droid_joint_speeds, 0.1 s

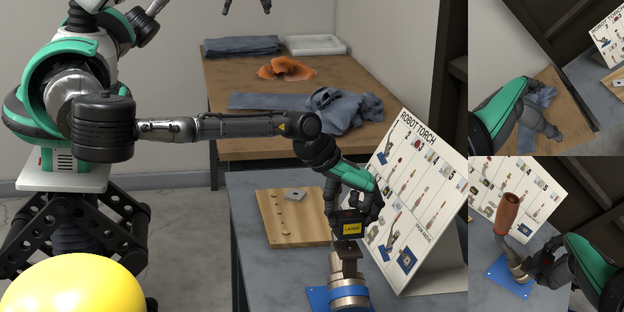R joints 121 78 -122 101 80 -47 23, 539 -386 211, 0 0 -100, 100 8 0, 44, tips 15 15 124, 24 74 126, 7 74 125, -10 43 56, -22 41 51. L joints 66 74 -13 107 79 -105 20, 433 401 463, 0 0 -100, -100 0 0, 96, tips 15 12 123, 21 -106 124, 4 -106 125, -13 -107 122, -28 -104 102. Torso joints 267. Base. Camera 243 -1446 777, 7 92 -38, 100 -9 -2

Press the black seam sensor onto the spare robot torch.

[-0.10, -0.31, 0.08, 0.21, -0.92, -0.95, 2.30, 0.69, 0.000, 0.000, 0.000, 0.000, 0.000, 0.000, 0.000, 0.000, 0.000, 0.000, 0.000, 0.000, 0.000, 0.000, 0.000, -0.05, 0.04, 0.03, 0.02, 0.03, 0.02, 0.00, 0.00, 0.000, 0.000, 0.000, 0.000, 0.000, 0.000, 0.000, 0.000, 0.000, 0.000, 0.000, 0.000, 0.000, 0.000, 0.000, 0.003, 0.000, 0.000, 0.00]
